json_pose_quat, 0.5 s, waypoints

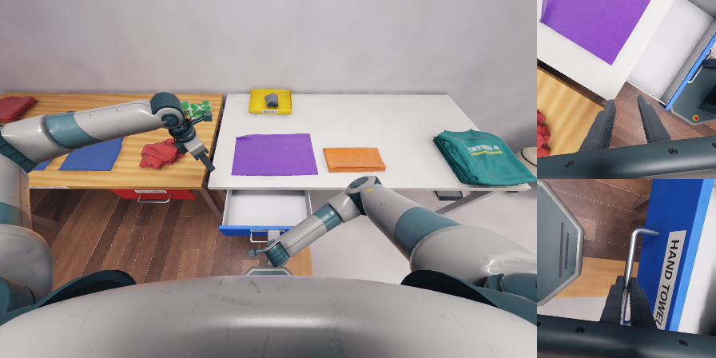R 332 -6 695, 36 9 -93, 93 -1 36, 12. L 546 235 1013, 8 -11 -99, -77 -64 0, 40. Base. Head 0 57. Camera 128 3 1566, 54 0 -84, 0 -100 0
{"right": {"position": [0.332, -0.006, 0.695], "rotation": [0.099, 0.691, 0.698, 0.159], "gripper": 0.012}, "left": {"position": [0.546, 0.235, 1.013], "rotation": [0.030, 0.903, -0.425, 0.061], "gripper": 0.040}, "base": [0.000, 0.000, 0.000], "head": [0.001, 1.000]}

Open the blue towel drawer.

{"right": {"position": [0.308, -0.007, 0.694], "rotation": [0.091, 0.700, 0.691, 0.154], "gripper": 0.000}, "left": {"position": [0.545, 0.234, 1.013]}, "head": [-0.001, 0.999]}
